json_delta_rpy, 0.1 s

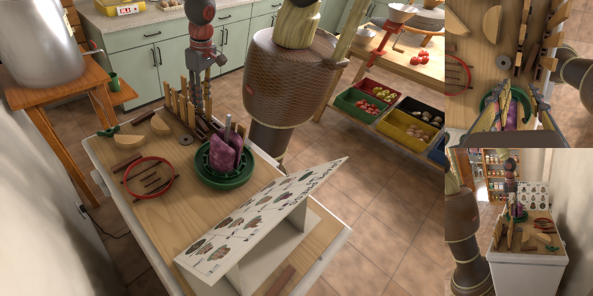R 473 96 202, -1 1 -100, -91 -41 0, 34. Base. Camera 746 709 674, -35 -58 -73, -88 46 6

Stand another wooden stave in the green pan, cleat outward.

{"arm": {"position": {"x": 6.5, "y": -14.5, "z": -5.8}, "rotation": {"roll": 0.0, "pitch": 0.0, "yaw": -2.9}}}
